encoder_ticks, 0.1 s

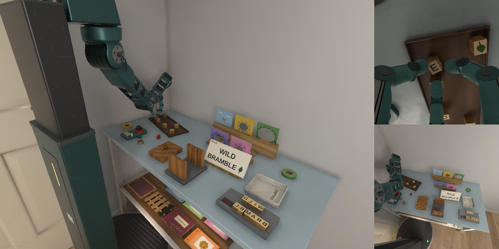R joints -18 37 75 43 -114 96, 511 217 51, 0 0 -100, 50 -87 0, 28, tips 0 -22 152, 19 11 152, -19 11 152. Torso joints 631. Camera -330 -689 538, 72 55 -42, 62 -79 2
1838,2474,2897,2542,754,3144,28,0,-22,152,19,11,152,-19,11,152,631

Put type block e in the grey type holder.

1838,2468,2882,2537,769,3129,28,0,-22,152,19,12,152,-20,11,152,631
